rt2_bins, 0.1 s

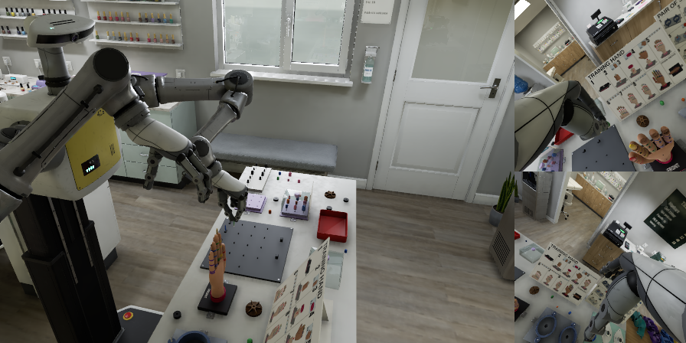R 515 -259 573, 0 0 -100, 100 0 0, 104, tips 9 -10 133, 25 112 135, 7 113 135, -11 113 131. L 538 25 295, 4 0 -100, -100 1 -4, 0, tips 18 -45 133, 18 -57 135, 7 -49 68, -11 -46 60. Base. Camera 811 -812 951, -20 85 -49, 97 24 1

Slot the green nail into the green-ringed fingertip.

0 128 128 128 128 128 128 0 128 128 128 128 128 128 128 128 128 128 128 128 118 119 130 128 128 128 254 128 128 128 128 128 128 128 128 128 128 128 128 128 128 128
